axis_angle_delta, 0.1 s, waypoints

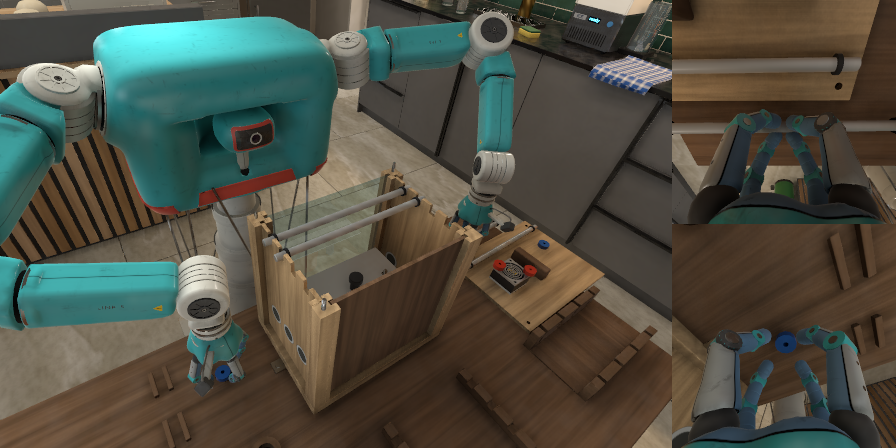R 407 -180 15, 0 0 -100, -95 -32 0, 42, tips 0 -28 123, 27 0 123, 0 28 123, -27 0 123. L 372 461 9, 0 0 -100, 73 -68 1, 11, tips 0 13 121, 14 0 122, 0 -12 122, -12 0 122. Base. Camera 769 -221 650, -61 43 -66, 52 85 7

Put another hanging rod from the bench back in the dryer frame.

right position: 0.0 0.0 0.0; rotation: -0.22 0.22 -0.95 0.9; gripper: 4.3; thumb: 0.0 0.0 0.0; index: 0.0 0.0 -0.1; middle: 0.0 0.1 -0.1; ring: 0.0 0.0 0.0
left position: 0.0 -0.1 1.2; rotation: 0.47 0.54 -0.70 0.6; gripper: 0.0; thumb: 0.0 -1.2 -0.7; index: -1.9 0.0 -1.2; middle: 0.0 1.9 -1.2; ring: 1.9 0.0 -1.2
base: 0.1 0.0 0.0
